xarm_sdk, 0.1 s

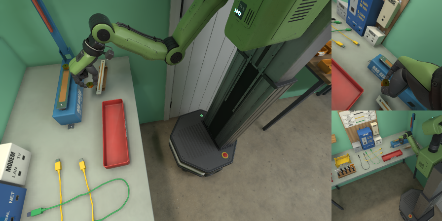R 617 -149 937, 1 -1 -100, 100 4 1, 10, tips 15 29 124, 16 63 125, 6 45 63, -10 42 56. Base. Camera 514 355 1419, -23 -50 -84, -93 36 4
arm.set_servo_cartesian([617.2, -148.5, 936.7, 179.6, 0.7, 92.3])
arm.set_gripper_position(87)
arm.move_thumb(14.8, 29.2, 124.1)
arm.move_index(15.7, 63.4, 125.1)
arm.move_middle(6.4, 44.7, 62.8)
arm.move_ring(-10.0, 42.4, 55.5)
base.move(0.0, 0.0, 0.0)

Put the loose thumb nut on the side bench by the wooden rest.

arm.set_servo_cartesian([580.6, -159.9, 908.3, 180.1, 1.0, 90.5])
arm.set_gripper_position(0)
arm.move_thumb(16.2, 42.8, 119.9)
arm.move_index(17.5, 50.5, 121.1)
arm.move_ring(-10.0, 42.1, 56.1)
base.move(0.1, 0.0, 0.0)
